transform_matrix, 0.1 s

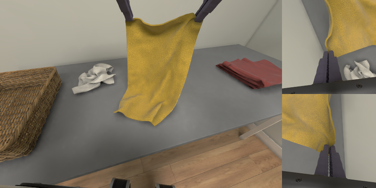R 593 -147 1109, 63 14 -76, 77 0 64, 5. L 592 95 1106, 63 -14 -77, -77 0 -63, 2. Base. Head 6 46. Camera 150 8 1169, 69 7 -72, 10 -100 0
right matrix: -0.091 0.768 0.634 0.593 0.990 0.003 0.138 -0.147 0.103 0.640 -0.761 1.109; gripper: 0.005
left matrix: -0.089 -0.774 0.627 0.592 -0.990 0.002 -0.139 0.095 0.106 -0.633 -0.767 1.106; gripper: 0.002
base: 0.000 0.000 0.000
head: 0.099 0.799

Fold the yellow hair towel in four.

right matrix: -0.093 0.691 0.717 0.601 0.991 -0.005 0.133 -0.149 0.095 0.723 -0.684 1.146; gripper: 0.007
left matrix: -0.093 -0.697 0.711 0.597 -0.990 -0.009 -0.137 0.095 0.102 -0.717 -0.689 1.145; gripper: 0.000
